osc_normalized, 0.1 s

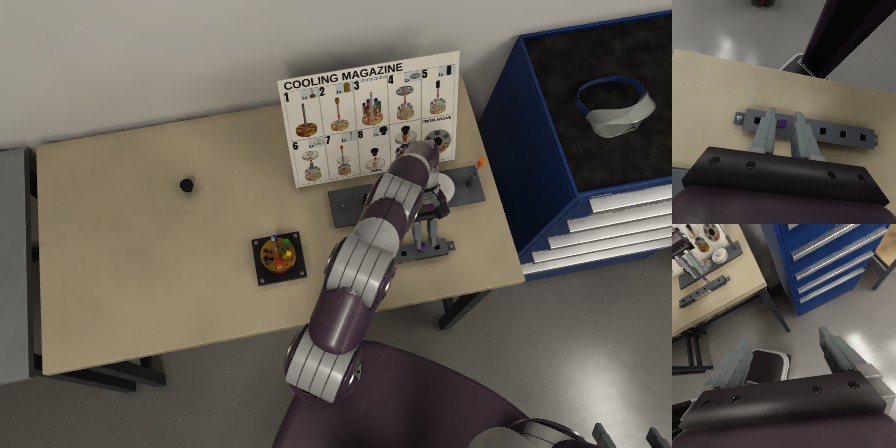R 181 -364 249, 61 30 -73, 33 -94 -10, 94. L 441 105 86, -50 -34 -80, -57 82 1, 24. Base. Camera -31 126 1396, 31 13 -94, 40 -92 0

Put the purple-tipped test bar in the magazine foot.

[0.000, 0.000, 0.000, 0.000, 0.000, 0.000, -1.00, -0.003, 0.002, -0.040, 0.000, 0.000, 0.000, 0.64, 0.000, 0.000, 0.000]
